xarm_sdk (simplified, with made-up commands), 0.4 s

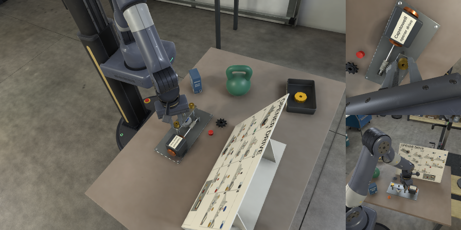R 394 -258 817, 0 0 -100, -77 -64 0, 22. Base. Camera 754 -677 1541, -42 48 -77, 86 48 -17
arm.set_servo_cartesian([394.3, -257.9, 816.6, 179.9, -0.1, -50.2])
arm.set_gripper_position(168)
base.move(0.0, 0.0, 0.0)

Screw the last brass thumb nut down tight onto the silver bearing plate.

arm.set_servo_cartesian([394.1, -257.3, 816.2, 179.9, -0.1, -79.3])
arm.set_gripper_position(0)
base.move(0.1, 0.0, 0.0)
